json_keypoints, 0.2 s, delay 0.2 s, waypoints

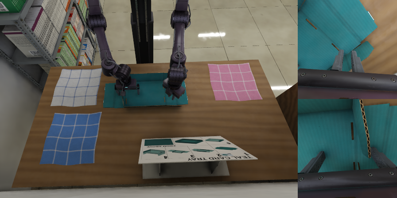R 460 -106 15, 0 0 -100, -2 -100 0, 110. L 533 145 75, -1 1 -100, 75 67 0, 18. Base. Camera 964 12 871, -47 0 -88, 5 100 -2
{"right": {"points": [460.2, -106.0, 134.8, 460.7, -41.0, 14.9, 458.6, -170.8, 14.8]}, "left": {"points": [534.7, 144.2, 195.2, 547.4, 157.6, 75.2, 519.3, 132.4, 75.3]}, "base": [0.0, 0.0, 0.000]}

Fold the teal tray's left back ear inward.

{"right": {"points": [460.5, -105.8, 128.7, 461.0, -41.7, 8.2, 457.8, -171.5, 9.1]}, "left": {"points": [566.8, 163.5, 194.3, 577.8, 169.7, 74.3, 554.7, 158.9, 74.3]}, "base": [-1.0, -0.1, 0.000]}
